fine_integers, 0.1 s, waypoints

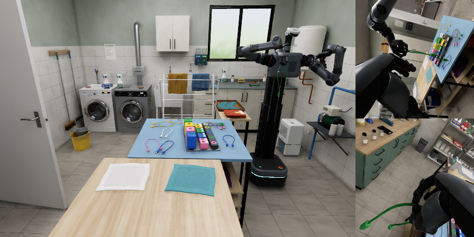R 529 -204 566, -4 14 -99, 100 2 -3, 0, tips 18 46 108, 25 60 108, 6 45 63, -14 43 56. L 447 122 564, 63 -20 -75, 0 97 -26, 96, tips 17 13 122, 29 -106 123, 6 -107 125, -18 -107 121. Base. Camera 2347 -937 736, -94 -7 -34, -8 100 0
52899,-20419,56580,-21163,-21479,-1120,0,1807,4551,10765,2515,5988,10775,560,4494,6348,-1361,4335,5605,44740,12218,56403,-1186,24464,-3224,9600,1675,1285,12178,2906,-10603,12347,560,-10702,12468,-1802,-10744,12143,0,0,0

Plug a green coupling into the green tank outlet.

53060,-20418,56571,-21197,-21487,-1143,109,2009,6046,9758,2420,4728,10133,560,4445,6383,-1340,4276,5632,44942,12153,56310,-1189,24477,-3226,9595,1685,1279,12180,2925,-10528,12430,560,-10670,12444,-1816,-10672,12112,1361,1,30
